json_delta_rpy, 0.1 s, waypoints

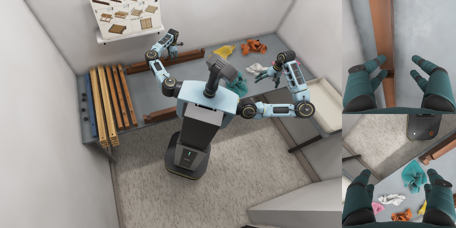R 363 -350 315, 0 0 -100, 0 100 0, 112, tips 19 -66 131, 19 66 131, -19 66 131, -19 -66 131. L 569 373 123, -1 0 -100, -81 -58 1, 52, tips 19 34 131, 19 -34 131, -19 -34 131, -19 34 131. Base. Camera -551 38 1245, 45 13 -88, 31 -95 2

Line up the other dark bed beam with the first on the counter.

{"right": {"position": {"x": 0.3, "y": 0.0, "z": -0.1}, "rotation": {"roll": -0.1, "pitch": 0.3, "yaw": 0.0}, "index": {"index_x": 0.0, "index_y": -0.1, "index_z": 0.0}}, "left": {"position": {"x": 2.2, "y": 47.0, "z": -8.6}, "rotation": {"roll": 0.2, "pitch": -0.1, "yaw": -1.3}, "thumb": {"thumb_x": 0.0, "thumb_y": 0.2, "thumb_z": 0.0}, "index": {"index_x": 0.0, "index_y": 0.9, "index_z": -0.2}, "middle": {"middle_x": 0.0, "middle_y": 0.7, "middle_z": -0.9}, "ring": {"ring_x": 0.0, "ring_y": 0.3, "ring_z": 0.0}}, "base": {"forward": -0.4, "left": 0.4, "turn_left": 0.0}}
